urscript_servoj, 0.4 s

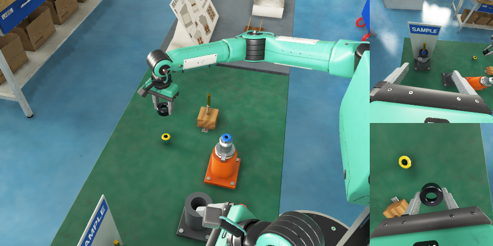R joints 73 28 -69 71 -109 97 -34, 721 -200 87, 0 0 -100, 96 -28 0, 51. L joints 29 74 10 132 -98 88 30, 486 391 362, 71 -18 -68, -21 -98 3, 110. Torso joints 644. Base. Camera 429 635 943, 17 -66 -73, -97 -23 -2
servoj([1.2781, 0.4800, -1.1975, 1.2355, -1.9010, 1.6983, -0.5970]) # right
rq_move(136) # right
servoj([0.4978, 1.2946, 0.1784, 2.3003, -1.7182, 1.5331, 0.5305]) # left
rq_move(0) # left
set_torso([0.644])
set_base([0.000, 0.000, 0.0000])

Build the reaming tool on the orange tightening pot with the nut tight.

servoj([1.3368, 0.5182, -1.2174, 1.5046, -1.7947, 1.7885, -1.0143]) # right
rq_move(162) # right
set_base([0.000, 0.000, 0.0001])
